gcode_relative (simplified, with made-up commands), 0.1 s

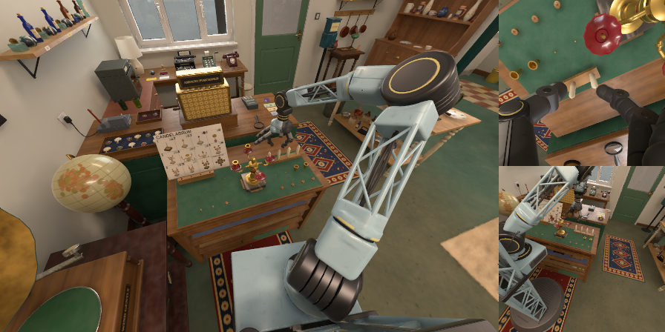R 726 -75 257, 1 1 -100, 33 94 2, 42, tips 0 -34 176, 30 124 157, 0 32 178, -30 125 157. Base. Head -8 49. Camera 17 192 909, 65 -9 -75, -14 -99 0

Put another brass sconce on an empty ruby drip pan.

G91 G1 X-2.7 Y-21.1 Z-12.6 A0.0 B0.0 C0.0 S42.7
